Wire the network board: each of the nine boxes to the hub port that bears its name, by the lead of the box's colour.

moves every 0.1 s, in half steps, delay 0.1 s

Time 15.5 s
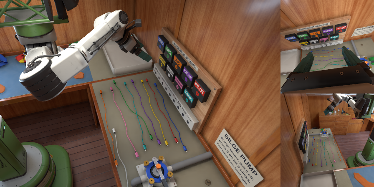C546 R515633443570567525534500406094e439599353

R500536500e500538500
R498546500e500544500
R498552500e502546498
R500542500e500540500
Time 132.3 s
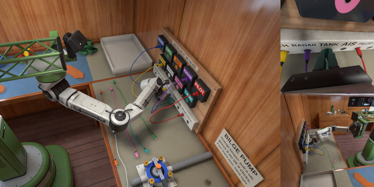C546 R570747475576564506533469411014e486703398

hold
R500498502502500498513
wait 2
R500498502
hold
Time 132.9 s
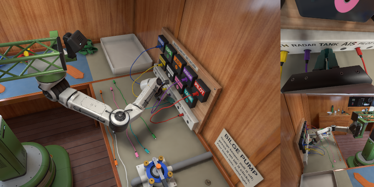C546 R570747475577564506533469411018e486703397

hold
R496498501
R483486498
R464470496
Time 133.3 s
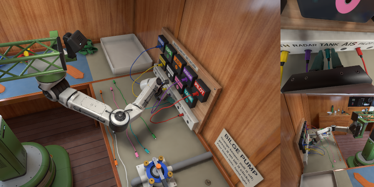C546 R569747475577563506533469411027e486703397

R441452493500504500500
R422444489502510500500
R408444482506522499500
R404452472508532498500
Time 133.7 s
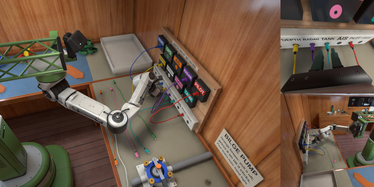C546 R556737473578563503528470409027e485700393

R401464463508536498500e497478488
R403474452510538498500e497456488
R406490439510538498500e495434479
R411500430508536498500e491420479
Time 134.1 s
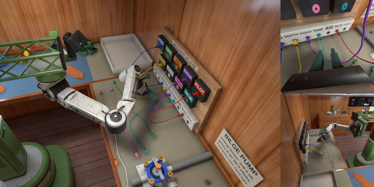C546 R536730465578562488504476403027e484694389

R413508421508536498500e487418480
R414508419508536498500e484418485
R419512414510538498500e480424484
R428516407510540500503e475428481
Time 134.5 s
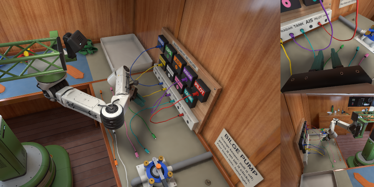C546 R518732449574561473480483404027e481678384

R443518400510540500500e468428476
R456520395508540498500e464434469
R471522390508538498500e452466451
R483524387510538498500e442496433
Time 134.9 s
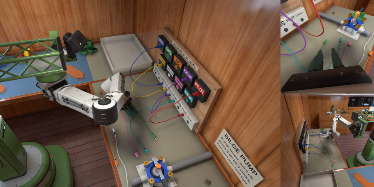C546 R507736428566563458454490412030e474664379

R495526386510538498500
R506528390510536498500
R515532394508532498500
R526540406508530498500
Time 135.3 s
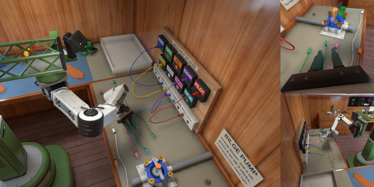C546 R506742404554565447432497427030e462665365

R545552435506524499500
R560558464504516499500
R562554494502508500500e535542519
R552542511
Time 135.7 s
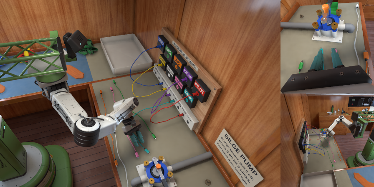C546 R516753392546567441421500438030e458673360

R534526513
R516512507
hold
hold
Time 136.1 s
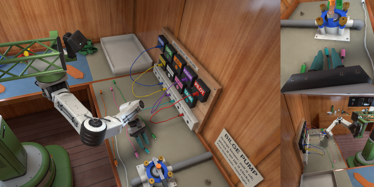C546 R523758394546567441421500439030e463678363

R502500500
R507508496
R513518493
R517530492
R519536492
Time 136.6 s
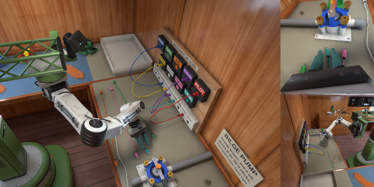C546 R524760393546567441421500438030e463679364

R515532493
R507522494
hold
R500502500
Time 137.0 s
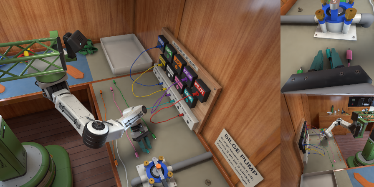C546 R527766392546567441421500438030e464684364

hold
R500500500500500500470
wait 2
R500498500
hold
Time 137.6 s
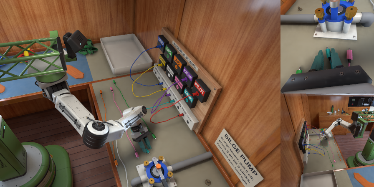C546 R527766392546567441421500438023e465684364

hold
hold
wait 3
R493480504
R481460506500498500500
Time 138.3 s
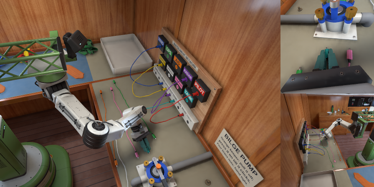C546 R527766392546567441421500438014e465684364

R460436503500490500500
R442422497500478500500
R435416492500468500500e419406459
R441418495500464500500e407402461
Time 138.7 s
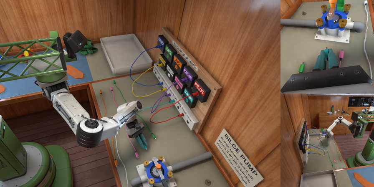C546 R520754392550567445426500432014e458674360

R461410511500462500500e410422471
R482402529500462500500e411458467
R501396541500462500500e422478472
R510394545500464500500e435488476
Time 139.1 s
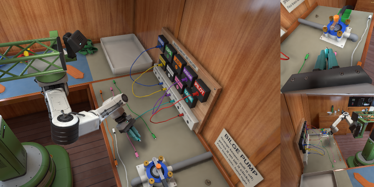C546 R511736395563567461447500415014e439658352

R515392550500464500500e452484488
R520394551500462500500e462496488
R528398553500462498500e476494493
R538402553502462498500
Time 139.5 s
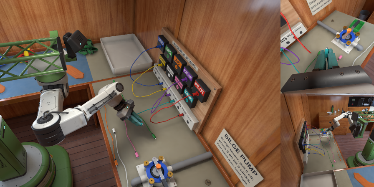C546 R513713405571567478471499404014e428655349

R550408557502462500500
R556414559500462500500
R565422561500462500500
R573428562502462500500
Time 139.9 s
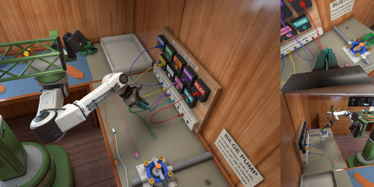C546 R523694416574567498498499400014e430652351

R579436560502464500500
R581444560500466498500
R586466557500470498500
R594492553500478498500
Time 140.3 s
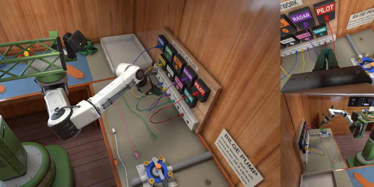C546 R539680429572567518524500403014e444654357

R596526544500488498500
R588552538
R576576528
R562590523500500500500
